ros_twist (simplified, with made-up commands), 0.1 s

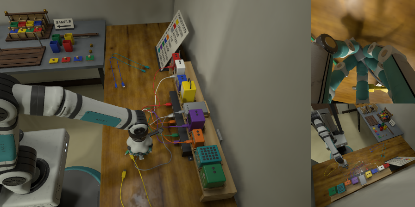R 504 70 37, 1 1 -100, -57 -82 -2, 13, tips 0 -23 146, 12 -4 148, 6 7 146, -7 8 147, -15 -5 147. Base. Camera 511 -348 906, 8 62 -78, 99 -12 1

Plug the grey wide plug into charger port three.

twist: {linear: {x: -0.001, y: 0.009, z: 0.010}, angular: {x: 0.00, y: 0.00, z: 0.00}}
gripper: {position: 0.000}
thumb: {thumb_x: 0.000, thumb_y: 0.000, thumb_z: 0.000}
index: {index_x: 0.000, index_y: 0.000, index_z: 0.000}
middle: {middle_x: 0.000, middle_y: 0.000, middle_z: 0.000}
ring: {ring_x: 0.000, ring_y: 0.000, ring_z: 0.000}
little: {little_x: 0.000, little_y: 0.000, little_z: 0.000}
cmd_vel: {linear: {x: 0.000, y: 0.000}, angular: {z: 0.00}}
